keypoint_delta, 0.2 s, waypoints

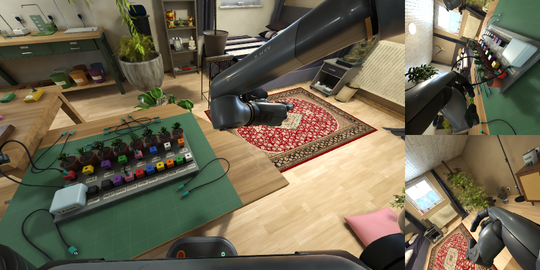R 233 262 378, 41 35 84, 90 1 -44, 5, tips 17 31 107, 25 62 109, 6 44 75, -13 40 66. L -612 351 211, -20 82 53, -83 14 -54, 5, tips 17 -31 108, 25 -61 109, 6 -43 74, -13 -40 66. Base. Head -1 47. Camera 526, 0 74 68, 100 0 0

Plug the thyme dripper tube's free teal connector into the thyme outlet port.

R500500500504500498496500502t499500500i500500500m500500500r500500500 L500505500496501498503500503t500503500i500497500m500500501r500500500 B500500500
